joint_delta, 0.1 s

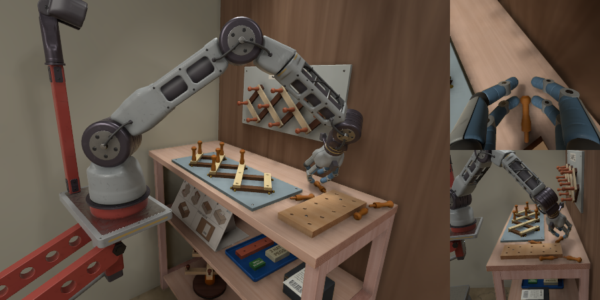R joints 43 47 83 41 60 -27, 864 -336 38, 37 44 -82, 76 -65 0, 21, tips 19 -18 147, 18 18 146, -18 19 147, -18 -18 147. Torso joints 375. Base. Camera 18 -700 371, 69 67 -28, 70 -71 2

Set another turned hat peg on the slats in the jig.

R453479495340450640500t500500500i500500500m500499500r500500500
